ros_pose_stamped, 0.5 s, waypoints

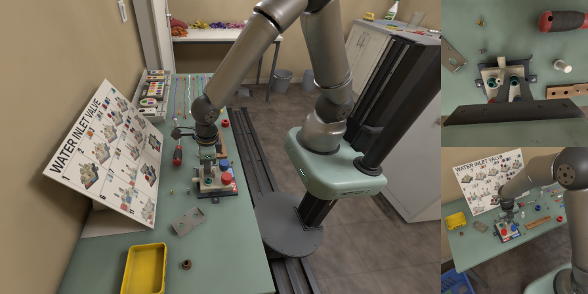R 486 96 872, 0 0 -100, -1 -100 0, 20. Base. Camera 515 555 1379, -11 -73 -67, -99 13 3
pose: {position: {x: 0.4860, y: 0.0962, z: 0.8723}, orientation: {x: 1.000, y: -0.006, z: 0.000, w: 0.002}}
gripper: {position: 0.0200}
base: {forward: 0.0000, left: 0.0000, turn_left: 0.000}

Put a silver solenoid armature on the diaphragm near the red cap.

pose: {position: {x: 0.4861, y: 0.0629, z: 0.8916}, orientation: {x: 1.000, y: -0.006, z: 0.000, w: 0.002}}
gripper: {position: 0.0269}
